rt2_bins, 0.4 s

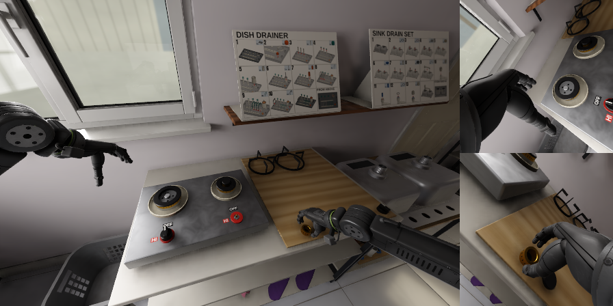R 518 -187 815, 1 1 -100, 79 61 1, 45, tips 13 10 105, 20 68 105, 6 68 105, -9 34 55, -18 33 50. L 387 417 1086, 0 0 -100, -100 0 0, 81, tips 13 10 103, 18 -89 104, 3 -90 105, -11 -90 102, -24 -88 86. Base. Camera 139 21 1372, 80 19 -56, 23 -97 0

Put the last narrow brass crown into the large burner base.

0 128 128 127 128 127 128 123 128 131 128 128 125 128 128 127 128 128 128 128 128 128 128 128 128 128 128 128 128 0 128 128 128 128 128 128 128 128 128 128 128 128 128 128 128 128 128 128
